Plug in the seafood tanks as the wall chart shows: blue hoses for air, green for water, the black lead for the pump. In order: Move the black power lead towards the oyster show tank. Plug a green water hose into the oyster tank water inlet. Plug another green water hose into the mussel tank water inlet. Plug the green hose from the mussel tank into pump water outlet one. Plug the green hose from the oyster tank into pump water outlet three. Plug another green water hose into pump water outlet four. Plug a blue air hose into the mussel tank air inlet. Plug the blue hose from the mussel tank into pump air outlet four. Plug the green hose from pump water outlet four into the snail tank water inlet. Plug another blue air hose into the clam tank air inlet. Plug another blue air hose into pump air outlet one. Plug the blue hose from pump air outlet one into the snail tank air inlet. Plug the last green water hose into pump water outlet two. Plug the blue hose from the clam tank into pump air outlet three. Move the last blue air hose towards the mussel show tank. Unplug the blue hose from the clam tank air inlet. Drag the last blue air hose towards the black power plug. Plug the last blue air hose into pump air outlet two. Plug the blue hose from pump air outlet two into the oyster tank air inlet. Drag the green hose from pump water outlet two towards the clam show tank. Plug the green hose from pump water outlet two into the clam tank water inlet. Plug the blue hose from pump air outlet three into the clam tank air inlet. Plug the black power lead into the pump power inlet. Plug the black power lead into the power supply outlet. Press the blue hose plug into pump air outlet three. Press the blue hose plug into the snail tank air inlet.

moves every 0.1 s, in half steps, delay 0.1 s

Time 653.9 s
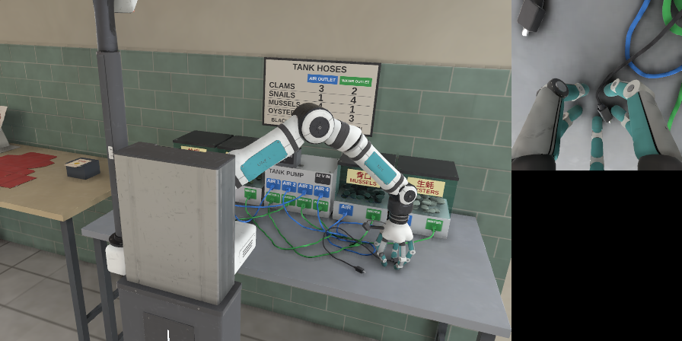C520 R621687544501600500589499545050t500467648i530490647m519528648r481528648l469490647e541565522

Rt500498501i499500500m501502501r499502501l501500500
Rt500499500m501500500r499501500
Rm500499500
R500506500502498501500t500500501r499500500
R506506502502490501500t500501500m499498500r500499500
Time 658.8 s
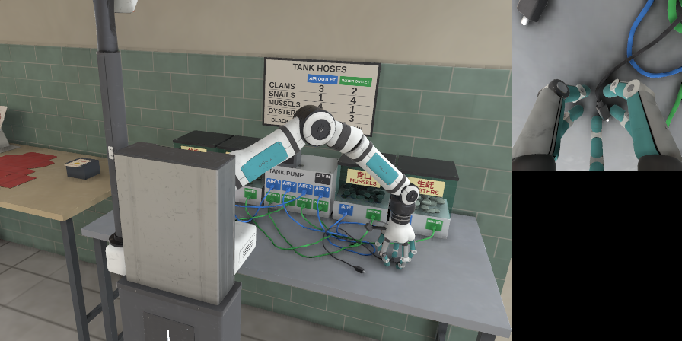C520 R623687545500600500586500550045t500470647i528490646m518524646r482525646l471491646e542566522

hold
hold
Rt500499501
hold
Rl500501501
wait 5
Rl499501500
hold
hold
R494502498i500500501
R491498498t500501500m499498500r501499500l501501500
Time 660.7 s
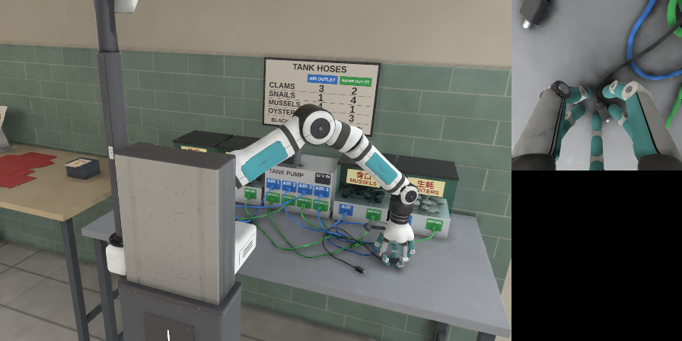C520 R622687544500600500586500550036t500474647i526492647m515521647r485521647l475492647e542565522

Rt500506500i489504500m500501500r507491500l511503500
Rt500506500i494502500m501503499r506495499l506501500
Rt500502499i498501499m497499498r505497498l502500499
Rt500508496i489503494m489487494r509492493l509503494
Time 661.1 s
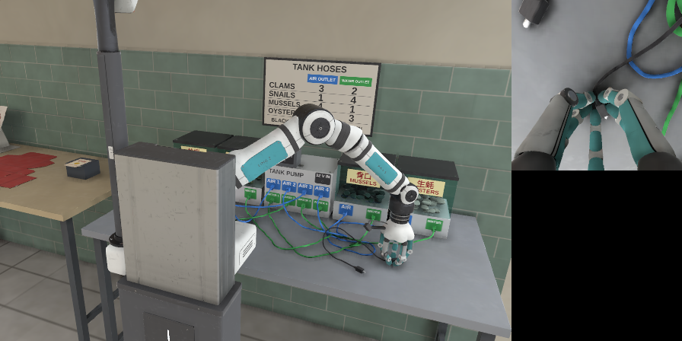C520 R622686545500600500586499550022t500484647i516495648m515518648r488513648l487496647e542565522

Rt500513492i481505488m483480489r513485488l516506489
Rt500517490i477507484m481477484r516482484l520507486
Ri478505486r516484486l517506488
Ri481504487
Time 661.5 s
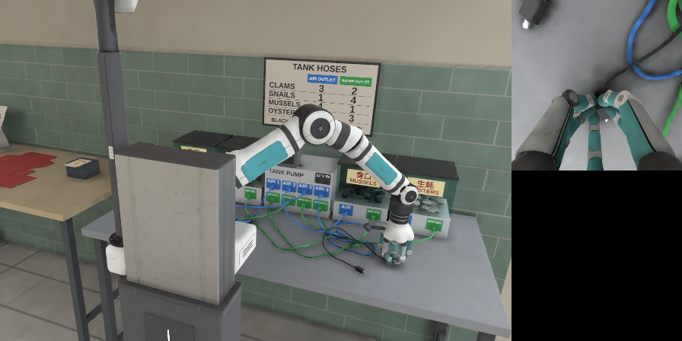C520 R622687544500600500586500550012t500489645i512499645m513511646r489507645l493497643e542565522

Rm483483486
hold
R497496497
R497490497
R497478500
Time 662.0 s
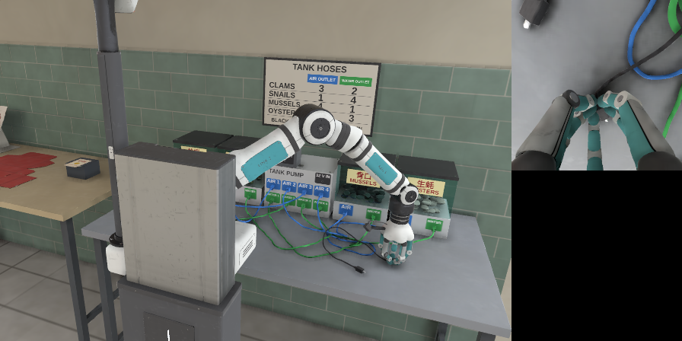C520 R622687544500600500586500550012t500489645i512499645m512511646r488507645l493497643e542565522

R495458506500496500500
R487438513500490500500
R473422527500484500500
R458416541500478500500
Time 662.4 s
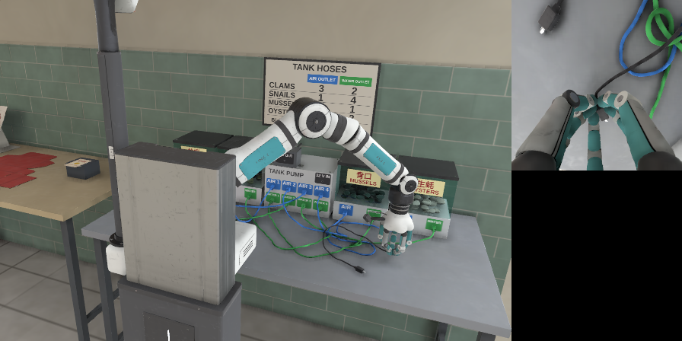C520 R620677546500600500584500555012t500489645i512499645m512511646r488507645l493497643e538561522

R444416555500472500500
R431420560500470500500
R425426562503472500500
R423432564504472498500
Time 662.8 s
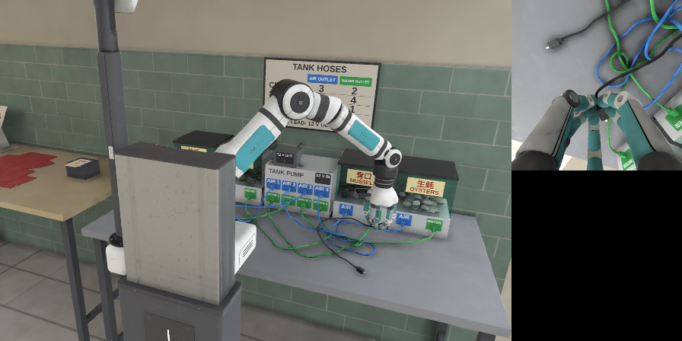C520 R608659559501600501571499571012t500489645i512499645m512511646r488507645l493497643e526549524

R422446565508470496500
R421460569511472496500
R420472574512472495500
R419482575514472493500
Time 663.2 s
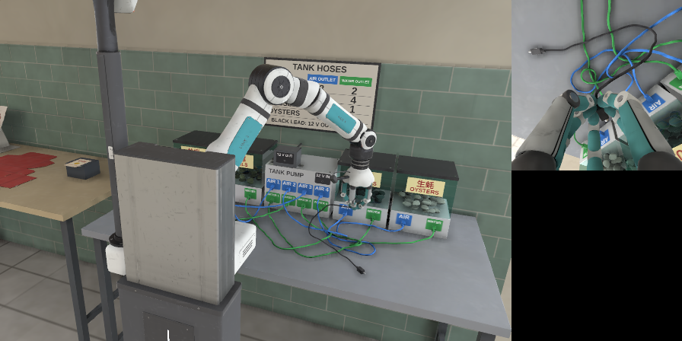C520 R593649572503600506556493582012t500489645i512499645m512511646r488507645l493497643e512539525

R419486575514474493500
R419486575512474492500
R420488574512474492500
R428492570512474492500
